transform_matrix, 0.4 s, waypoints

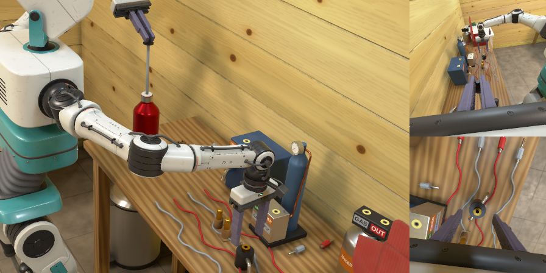R 397 -613 105, 0 0 -100, -100 -4 0, 76. L 461 62 437, 1 -88 -48, -100 0 -1, 12. Base. Camera -509 -1553 1131, 53 69 -49, 82 -57 9
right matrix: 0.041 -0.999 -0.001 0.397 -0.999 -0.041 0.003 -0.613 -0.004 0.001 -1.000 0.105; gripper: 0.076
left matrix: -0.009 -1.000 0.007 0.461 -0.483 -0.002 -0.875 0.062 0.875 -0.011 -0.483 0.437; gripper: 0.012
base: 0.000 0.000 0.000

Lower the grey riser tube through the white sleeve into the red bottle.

right matrix: 0.041 -0.999 -0.002 0.398 -0.999 -0.041 0.003 -0.612 -0.003 0.002 -1.000 0.105
left matrix: 0.000 -1.000 -0.002 0.462 -0.501 0.002 -0.866 0.062 0.866 0.001 -0.501 0.312; gripper: 0.006
